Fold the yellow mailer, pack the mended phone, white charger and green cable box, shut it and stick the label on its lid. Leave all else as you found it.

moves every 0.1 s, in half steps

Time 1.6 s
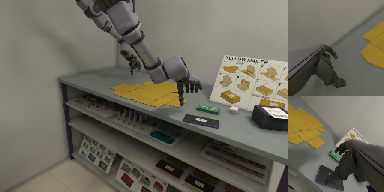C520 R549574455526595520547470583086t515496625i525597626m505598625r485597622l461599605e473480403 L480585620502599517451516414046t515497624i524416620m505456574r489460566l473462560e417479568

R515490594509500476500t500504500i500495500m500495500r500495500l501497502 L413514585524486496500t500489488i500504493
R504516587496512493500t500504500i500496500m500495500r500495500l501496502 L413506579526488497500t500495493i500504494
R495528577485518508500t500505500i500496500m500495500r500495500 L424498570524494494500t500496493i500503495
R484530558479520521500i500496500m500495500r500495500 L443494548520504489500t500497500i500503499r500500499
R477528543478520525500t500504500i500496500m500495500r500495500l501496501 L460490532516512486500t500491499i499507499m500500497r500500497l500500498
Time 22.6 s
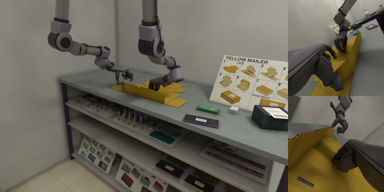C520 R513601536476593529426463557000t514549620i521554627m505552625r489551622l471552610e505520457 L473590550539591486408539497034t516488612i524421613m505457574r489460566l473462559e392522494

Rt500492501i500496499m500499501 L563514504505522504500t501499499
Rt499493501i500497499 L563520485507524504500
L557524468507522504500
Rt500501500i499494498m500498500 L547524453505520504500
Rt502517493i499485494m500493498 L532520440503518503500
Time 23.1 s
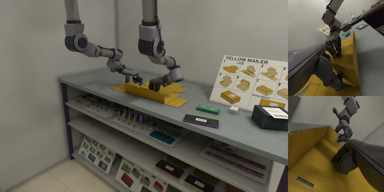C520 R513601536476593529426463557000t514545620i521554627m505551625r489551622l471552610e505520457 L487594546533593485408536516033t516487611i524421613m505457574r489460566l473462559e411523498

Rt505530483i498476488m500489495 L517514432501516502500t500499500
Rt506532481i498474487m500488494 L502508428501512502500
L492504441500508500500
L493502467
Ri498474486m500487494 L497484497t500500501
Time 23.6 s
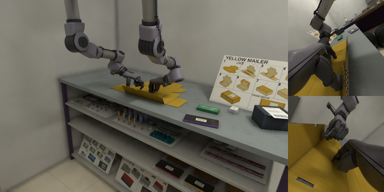C520 R513601536476593529426463557000t514551619i521554627m505552625r489551622l471552610e505520457 L489596532531593482410535525033t515486611i524421613m505457574r489460566l473462559e415523489

L505444520
Rt506529482i498473486 L506418539502498501500
Rt505526483i498475488m500488495 L500422552508494502500
Rt504519488i498479491m500490496 L491444568513488506500
Rt502512493i499484494m500493498 L485482583521484508500
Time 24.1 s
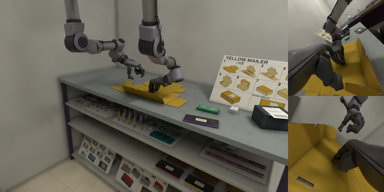C520 R513601536476593529426463557000t514551620i521554627m505552625r489551622l471552610e505520457 L489579546529595491407531522033t515486612i524421613m505457574r489460566l473462559e414523490

Rt501504497i499489497m500495499 L483506595527482508500
Rt500496500i499494498m500497500 L482516599529480508500
Rt499492501i500497499m500499501 L482516601529478508500
Ri500498499 L482516599529478508500
L483514580525482507500
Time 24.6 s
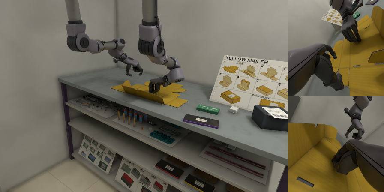C520 R513601536476593529426463557000t514545620i521554627m505552625r489551622l471552610e505520457 L485582575521596520402519511033t515486612i524421613m505457574r489460566l473462559e413523500

Rt500501500i499494498m500497500 L489508538
Rt502517493i499485494m500493498 L494504507506498502500
Rt505531483i498476488m500489495
Rt506532481i498474487m500488494
hold
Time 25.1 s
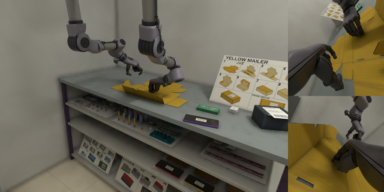C520 R513601536476593529426463557000t515550619i521554626m505551625r489551622l471552610e505520457 L484582578520595524402518510033t515486612i524421613m505457574r489460566l473462559e414523502

Rt506529482
L497506495
Rm500487494
Rt505526483i498475488m500488495
Rt504519488i498479491m500490496
Rt502512493i499484494m500493498
Rt501504497i499489497m500495499
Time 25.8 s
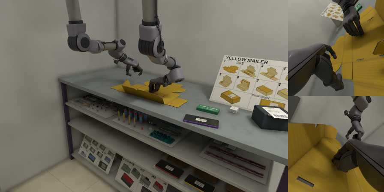C520 R513601536476593529426463557000t514550620i521554627m505552625r489551622l471552610e505520457 L484583578520595524402518510033t515486612i524421613m505457574r489460566l473462559e414523502

Rt500496500i499494498m500497500 Lt500502502i500497503m500500503
Rt499492501i500497499m500499501 Lt500508509i501489510m500497520
Lt500517512i502480512m500475542
Lt500522509i502478508m500451546
Li501487502m500442530
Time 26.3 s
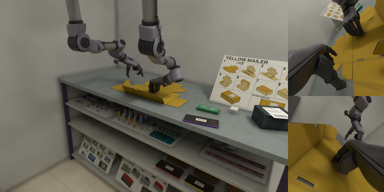C520 R513601536476593529426463557000t514545620i521554627m505552625r489551622l471552610e505520457 L484583578520595524402518510081t515506624i526397625m505424622r489460566l473462559e414523502

Lm500463510
Rm500499501 Lt500503499i500499500m500480500
Li500499500
hold
Rt501511496i499488496m500495499 Lt500501500
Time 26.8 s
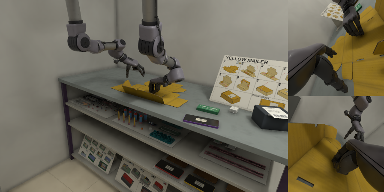C520 R513601536476593529426463557000t514545620i521554627m505552625r489551622l471552610e505520457 L484583578520595524402518510096t515512623i526394624m505394625r489460566l473462559e414523502

Rt504525487i498479491m500490496 Lt500494501i500501500m500501500
Rt506533481i498474487m500487494 L499508502502500501500t500490501i500504501m500505500
L501512511504500501500t500487501i499507501m500509500
L504514516504500501500t500489500i499509500m500511500
Ri498474486 L501510511t500489500i499511500m500511500
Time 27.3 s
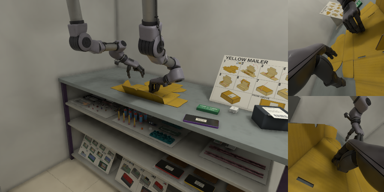C520 R513601536476593529426463557000t514550619i521554627m505552625r489551622l471552610e505520457 L485585581519594527402517510078t515497624i525404625m505404625r489460566l473462559e415523504

Rt506529482 Lt500489500i499510500m500511500
Li499510500m500511500
Rt506527482i498474487 Lt500494500i499511500m500511500
Rt504520487i498478490m500490496 Lt500490500i500503500m500502500r500500499
Rt502513492i499483493m500492497 L497502497t499500500i500501500m500501500r500501500
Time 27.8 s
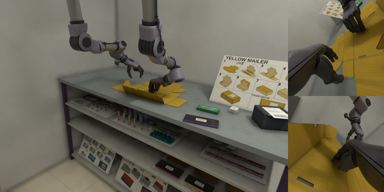C520 R513601536476593529426463557000t514551620i521555627m505552625r489551622l471552610e505520457 L485585581519594527402517510052t515484624i524417625m505417625r489460566l473462559e415523504

Rt501505496i499488496m500494499 L498504499t500501500i500502500m500502500
Rt500497499i499493498m500497500 L501508504501500502500t501494499i500506500m500506499r500500499l500500499
Rt499492501i500497499m500499501 L504512509505500504500t500501500i500501500m500501500r500499500l500500501
L505514512506500502500i500501500m500501500l500500501
L502516513504500501500m500499501r500500501
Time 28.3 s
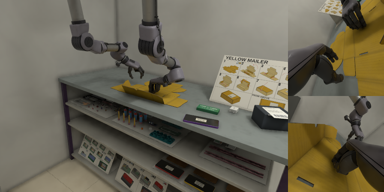C520 R513601536476593529426463557000t514545619i521554627m505552625r489551622l471552610e505520457 L486587584518594529402515510051t515485624i524419625m505420625r489460566l473462560e417523506

L502518513504500501500t500502500
Rt501510497i499489497m500495499 L503520511504500501500l500500499
Rt504524488i498480491m500491496 L503524505504500501500
Rt506533481i498474487m500488494 L501524502
Rm500488494 L503526497
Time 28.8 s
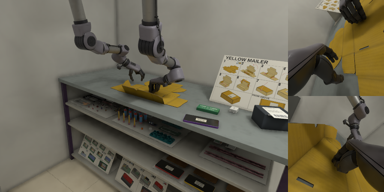C520 R513601536476593529426463557000t514550619i521554626m505552625r489551622l471552610e505520457 L488593587517593532402514511052t515487624i523420625m505420626r489460566l473462559e420522510

L502526494
Rm500487494 L500526492499498502500
Rt506529482i498474486 L499520496
Ri498473486 L499518496500500500500
Rt505523486i498477489m500489495 L497516495
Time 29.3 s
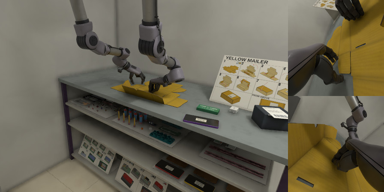C520 R513601536476593529426463557000t514551620i521554626m505552625r489551622l471552610e505520457 L488598587517593532402514510052t515487624i523420625m505420626r489460566l473462559e422521512

Rt503516491i498481492m500491497 L497514495
Rt502508495i499486495m500494498 L497510495
Rt500500498i499491497m500496499
Rt499492501i500496499m500498501
Ri500497499
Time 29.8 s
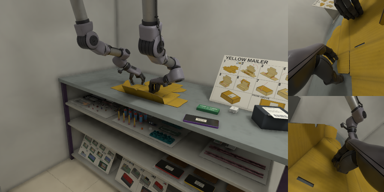C520 R513601536476593529426463557000t514546620i521554627m505552625r489551622l471552610e505520457 L488599587516593533401514510052t515487624i523420625m505420626r489460566l473462559e422521512

Rt499494502m500499501
hold
Rt501509497i499489497m500495499 L497504495
Rt504524488i498480491m500491496 L500504492t501500501
Rt506532480i498474487m500488494 L503504490
Rt506531481m500488494 L505504489
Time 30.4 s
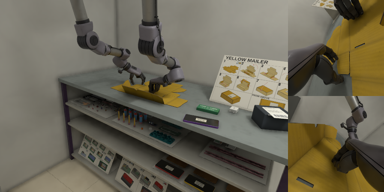C520 R513601536476593529426463557000t514549619i521554626m505551625r489551622l471552610e505520457 L489599586516593533401514510054t514488625i523420625m505420626r489460566l473462559e422521512

L506504487
L506504487
Ri498474486m500487494 L504506487t502497500
L501506490t503497500
Rt505527483i498475488m500488495
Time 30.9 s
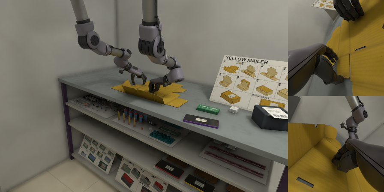C520 R513601536476593529426463557000t514551619i521554626m505551625r489551622l471552610e505520457 L491599585516593533401514510054t514489625i523420625m505420626r489460566l473462559e424521511

Rt504519488i498480491m500490496
Rt502512493i499484494m500493498 Lt504496499
Rt501504497i499489497m500495499 L498504493
Rt500496500i499494498m500498500 L498502493494500492500t504496499
Rt499492501i500497499m500499501 L495500495486498484500t503497500
Ri500498499 L492498498483498481500
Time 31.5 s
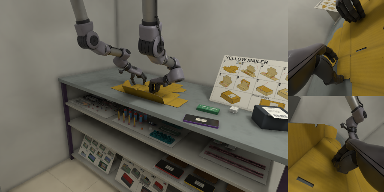C520 R513601536476593529426463557000t514547620i521554627m505552625r489551622l471552610e505520457 L491599585520593531402517510052t515487624i523420625m505420626r489460566l473462559e422521513

L495498495483500481500
Rt500502500i500494498m500498500 L497498495483500481500
Rt503518493i499485494m500493498 L495496495483500479500
Rt505531483i498477489m500489495 L495496495483500479500
Rt506532481i498475487m500488494 L495494495481500478500t504495500
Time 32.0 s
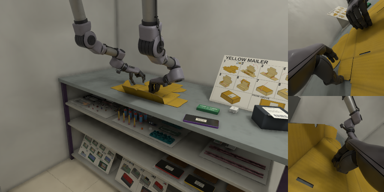C520 R513601536476593529426463557000t515549619i521554626m505551625r489551622l471552610e505520457 L490597585537591517407537506054t514489624i523420625m505420626r489460566l473462559e417520520

Ri498474487 L498488493481500478500t504494500
L496484493485500479500
L498480493490502485500t505492500
Rt506529481 L500478492t506491500
Rt506530482i498473486m500487494 L500474492497500497500t506490500
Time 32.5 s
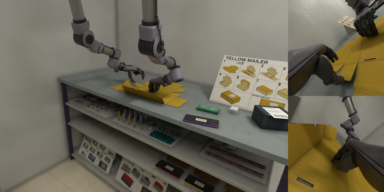C520 R513601536476593529426463557000t515550619i521554626m505551625r489551622l471552610e505520457 L490592586549587508413549503055t514490624i523420625m505420626r489460566l473462559e413519525

Rt505524486i498477489m500489495 L498476491
Rt503516491i499482492m500492497 L498484493t505490500
Rt502508494i499487495m500494498
Rt501500498i499491497m500496499
Rt499492501i500497499m500499501 Lt502496499
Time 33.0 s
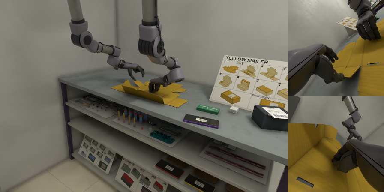C520 R513601536476593529426463557000t515549620i521554626m505552625r489551622l471552610e505520457 L490588586549587508413549502049t517484625i523420625m505420626r489460566l473462559e411520523

L502500492t501496499
L514488479502506499500t501497499
L531474465506512502500t500497500
Rt501509497i499490497m500496499 L541470458505522505500t501497500
Rt504524488i498481492m500492497 L549478454499528510500
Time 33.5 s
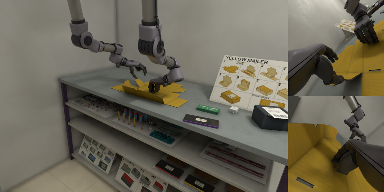C520 R513601536476593529426463556000t514546620i521553626m505551625r489551622l471552610e505520457 L494583581548588507412547512055t513489624i523420625m505420626r489460566l473462559e413521519

Rt506533480i498475487m500489494 L553488453496532513500t504492500
Rt506532481m500489495 L557500448494534515500
Ri498475487 L555516447492532512500t504489500
Rm500488494 L548532449493528510500
L536538460493524509500t500503501
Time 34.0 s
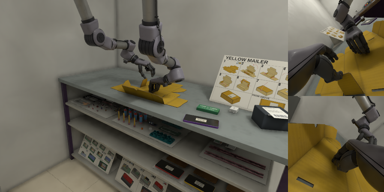C520 R513601536476593529426463557000t514551619i521554626m505552625r489551622l471552610e505520457 L508583570535593492413536535041t517476623i523420625m505420626r489460566l473462559e431517522

L533544466492520506500t500507501
Rt505523486i498477489m500489495 L520546474495512505500t499510501
Rt503516491i498482492m500491497 L511546482497508503500t499513501
Rt502508495i499487495m500494498 L504542487498508501500t498515501
Rt501500499i499492498m500496500 L502520492t498510500
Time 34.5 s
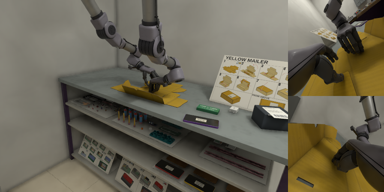C520 R513601536476593529426463557000t514550620i521554626m505552625r489551622l471552610e505520457 L514594564531594484417535544051t516486624i523420625m505420626r489460566l473462559e444506535

Rt499492501i500497499m500499501
hold
Rt499494501
Rt500498501i500496499m500498501 L494500498499500502500t500497500i500502500m500503499
Rt502514495i499486495m500494498 L487492502501500504500t500494500i500505500m500506499
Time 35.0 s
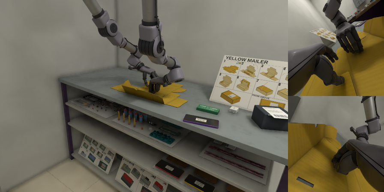C520 R513601536476593529426463557000t514545620i521554626m505552625r489551622l471552610e505520457 L514594564530594484417535544056t515491624i523420625m505420626r489460566l473462559e445506536

Rt505528485i498478489m500489495 L479486509502502507500t500494500m500505500
Rt506533481i498474487m500488494 L473484509504502507500t500495500i500505500m500504500
L474482511504502509500t500496500i500505500m500504500
Ri498474487 L473484509504504509500t500496500i500505500m500505500
Rm500487494 L474486511501504511500t500496500i500505500m500505500
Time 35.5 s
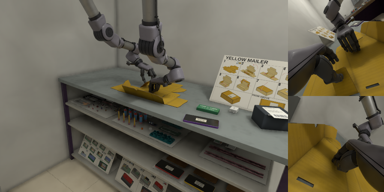C520 R513601536476593529426463557000t514551619i521554627m505552625r489551622l471552610e505520457 L509590568524596486416528547041t515483624i523427625m505427625r489460566l473462559e440511530

Ri498473486 L474492509499502512500t500496500i500505500m500505500
Rt506529482 L476496510499502512500t500496500i500505500m500505500
Rt505525485i498476489m500488495 L479500507499502512500t500496500i500505500m500505500
Rt503517490i498481492m500491497 L480502505497502512500t500496500i500505500m500505500
Rt502510494i499485495m500493498 L480504503495504511500t500496500i499505500m500505500
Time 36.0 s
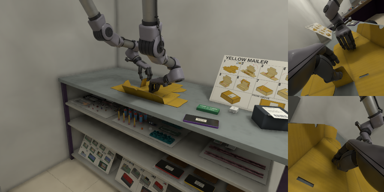C520 R513601536476593529426463557000t514551620i521554627m505552625r489551622l471552610e505520457 L503588571513598485415519548028t515478624i522435625m505435625r489460566l473462559e439511531

Rt501502498i499490497m500495499 L480504503497504512500t500495500i499505500m500505500
Rt500494501i500496499m500498501 L482504503497502512500t500495500i499506500m500505500
Rt500493501i500498499m500499501 L483506501495502511500t500495500i499506500m500505500
Rt501504498i499492498m500496500 L484504504495502511500t500495500i499506500m500505500
Rt503520490i499483492m500491497 L482504503497502512500t500495500i499506500m500505500
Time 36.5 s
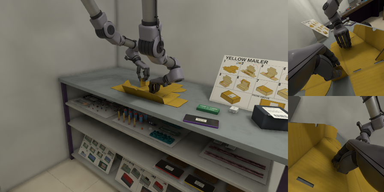C520 R513601536476593529426464556000t514546620i521553626m505552624r489551622l471552610e505520457 L497589573502598480414512550012t515471624i521444626m505443625r489460566l473462559e441507536

Rt506532481i498475487m500488495 L482506503497502512500t500495500i499505500m500505500
Rt506531481 L481506501500502508500t500495500m500505500
Rm500488494 L484502491513502499500t500495500i500502499
L483500479524500488500t500495500
Rt506529481 L483500472530498482500t501493498i500505499m500504498
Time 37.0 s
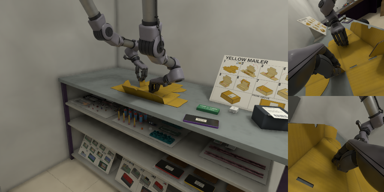C520 R513601536476593529426463557000t514551619i521554626m505552625r489551622l471552610e505520457 L494589572501599488415507552001t514465625i521449625m505448626r489460566l473462559e437512529

Rm500487494 L484502475530498482500t503477490i499513495m500512493r500500497l500500498
Rt506528481 L485504473531500480500t506464480i498521490m500519487
Rt504523485i498478489m500489495 L483504472533500480500t507460476i498522488m500521485r500500497l500500497
Rt503515490i499482492m500492497 L481506472533498480500t508461477i498522488m500522485r500500497
Rt502508494i499487495m500494498 L482508474533498480500i498523488r500500497l500500498
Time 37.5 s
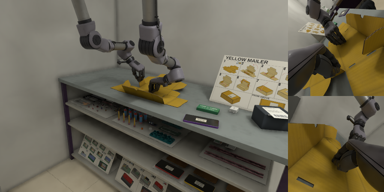C520 R513601536476593528426463557000t514551619i521555626m505552625r489551622l471552610e505520457 L491589568518597518415506553000t512460623i520458622m505448626r489460563l473462556e426521508

Rt500500499i499492498m500496500 L480510474533500478500i499512493m500526483r500500497l500500498
Rt499492501i500497499m500499501 L481512472533500480500t511464480i499513493m500525484r500500497l500500498
L480516469533498480500
Rt499494501 L480520469530500482500t512464479i499513492m500526483r500499497l500499498
Rt501508497i499491497m500496500 L478528469517504492500
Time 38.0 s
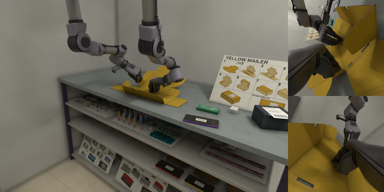C520 R513601536476593529426464556000t514545619i521552626m505551624r489551622l471552610e505520457 L489591564535582546416505554000t510459622i520462621m505447626r489460558l473462554e416523492

Rt504523489i499483492m500491498 L478534467502506507500
R495532482t506533481i498477487m500488495 L480540467496508515500t514463479i499513492m500527483r500499499l500499498
Ri498477487 L482546470493510517500
Ri498476487 L485536479494506513500
Rt506529482 Lt515465480m500529481r500499499l500499499
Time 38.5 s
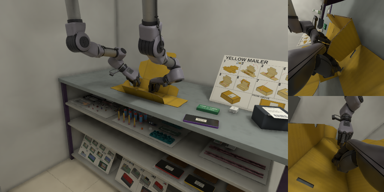C520 R513601536476593529426463557000t514550619i521554626m505552625r489551622l471552610e505520457 L486597559532584544420499560000t510457622i519464620m505447626r488458556l472461551e416523490

L491516495t511464478m500526484
Rm500487494
Rt505526483i498475488m500488495 L491516495
Rt504519488i498480491m500490496 L493520494
Rt502512493i499484494m500493498 L496526493
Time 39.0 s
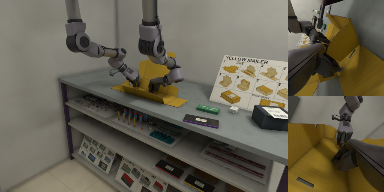C520 R513601536475593529426463557000t514551619i521554626m505552625r489551622l471552610e505520457 L486597558532584544420498560000t509457622i519465619m505447626r488457555l472460550e416523490

Rt501504497i499489497m500495499 L498528493
Rt500496500i499494498m500497500 L498528493
Rt500492501i500497499m500499501
Ri500498499
L494526498
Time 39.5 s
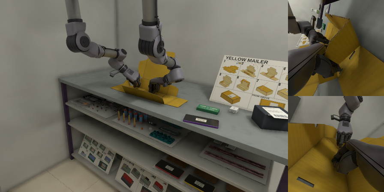C520 R513601536476593529426463556000t514546620i521554627m505552625r489551622l471552610e505520457 L487598558532583546420497560000t509458622i519465619m505447626r488457555l472460550e417522488

Rt500502500i499494498m500497500
Rt502517493i499484494m500493498
Rt505531483i498476488m500488495
Rt506532481i498474487m500487494 L494526498
hold
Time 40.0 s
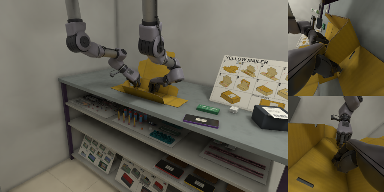C520 R513601536476593529426463557000t515550619i521554626m505552625r489551622l471552610e505520457 L487598558532583546420497560000t509458622i519465619m505447626r488457555l472460550e417522488

Rt506529482 Lt509470485i499507495m500521488
Lt504488495i500503498m500508496
L494522498t500501500i500499500m500500501
Rt506529482i498473486 L494520500i500499501m500499500
Rt505523486i498477489m500489495 Li500499501r500500501
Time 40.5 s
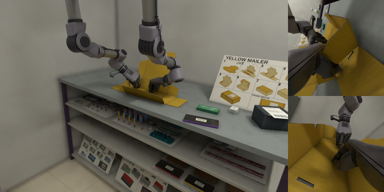C520 R513601536476593529426463557000t514551620i521554626m505552625r489551622l471552610e505520457 L486599557531584545420498560000t507460622i520464619m505447627r488457555l472460550e417523489

Rt503516490i498481492m500491496 Lt501500500i500499501m500498499
Rt502508495i499486495m500493498 Lt501502500i500496501m500497500
Rt501500498i499491497m500496499 Lt503506500i501489502m500493499r500501502l500502502
Rt500492502i500496499m500498501 L496512499495500503500t505509501i501483504m500493499r500502506l501502506
Rt499493501i500497499 Lt505508502i502481504r500503506
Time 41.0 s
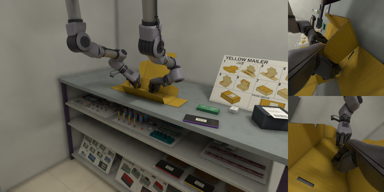C520 R513601536476593529426463557000t515547620i521554627m505552625r489551622l471552610e505520457 L486599557531584544420498560000t509464622i520458621m505441626r488458558l473461551e417522489

Rt499494501 Lt505505502i502483504m500498500r500502507l500501510
Rt500501500i499494498m500497500 Lt503500502i501490502r500500502l500501508
Rt502517493i499484494m500493498 Lr500500503l500500509
Rt505530483i498476488m500488495 Lr500500503
Rt506532481i498474487m500487494 Li500499500r500501503
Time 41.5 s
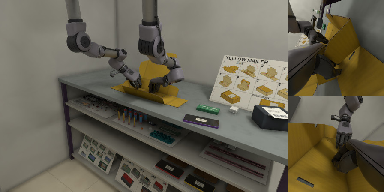C520 R513601536476593529426463556000t514549619i521554627m505552625r489551622l471552610e505520457 L487598557532584544420498560014t514468625i522440625m505438626r489459565l473462563e417522489

Ri498474486 Ll500501502
Lm500502499
Ll500502500
hold
Rt506529482i498472486 Lm500503499l500502498
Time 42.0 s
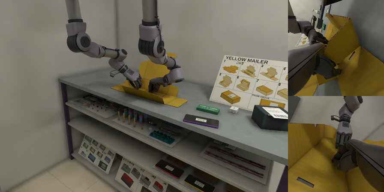C520 R513601536476593529426463557000t514551619i521554626m505552625r489551622l471552610e505520457 L487598557532584544420499560014t514468625i522439625m505438626r489460566l473463565e417522490

Rt505523486i498477489m500489495
Rt503516491i498481492m500491497 Lm500503499l500501498
Rt502508495i499486495m500493498 Ll500500498
Rt501500498i499491497m500495499 Lm500502499l500500498
Rt500492501i500496499m500498500 Ll500500497
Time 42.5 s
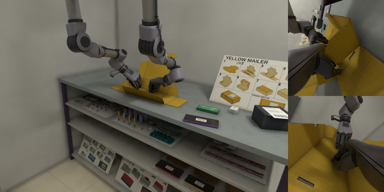C520 R513601536476593529426463557000t515549620i521555627m505552625r489551622l471552610e505520457 L487598557532584544420499560014t514468625i522439625m505439625r489460566l473463562e417522489

Rt499492501m500498501 Lr500499500l500500497
Ri500497499 L492516500l500500497
Lr500499501l500500497
Rt501511496i499488496m500494499 L492518500
Rt504526488i498479491m500490496 L494520500
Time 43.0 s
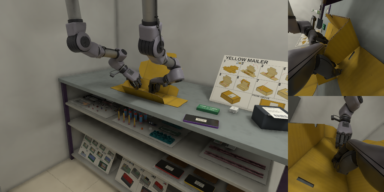C520 R513601536476593529426463556000t514547619i521554627m505552625r489551622l471552610e505520457 L487599557532584544420498560013t514468625i522439625m505440625r489460565l473462558e417522489

Rt506533481i498474487m500487494 L497502497500500500500r500500502
L498498501490500507500t501500499m500499500
L502494507476500518500l500500501
R494534484t506529481i498474486 L505488512471500523500l500500502
L504486509471500523500
